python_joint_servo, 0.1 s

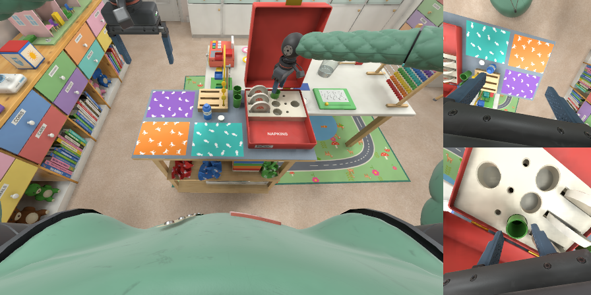R joints 89 47 -109 96 86 -70 5, 806 -283 857, 0 0 -100, -70 71 -1, 51. L joints 92 55 -78 130 -80 100 -105, 578 202 1161, 0 0 -100, 0 100 0, 110. Torso joints 710. Base. Head 0 60. Camera 130 0 1451, 49 0 -87, 0 -100 0
right.servo_j([1.548, 0.826, -1.894, 1.680, 1.503, -1.229, 0.093])
right.gripper.move(0.051)
left.servo_j([1.609, 0.968, -1.353, 2.266, -1.403, 1.744, -1.828])
left.gripper.move(0.110)
torso.move(0.710)
base.move(0.000, 0.000, 0.000)
head.move(0.000, 1.051)

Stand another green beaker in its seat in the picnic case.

right.servo_j([1.573, 0.841, -1.875, 1.713, 1.522, -1.268, 0.103])
left.servo_j([1.610, 0.968, -1.353, 2.265, -1.403, 1.745, -1.828])
torso.move(0.711)
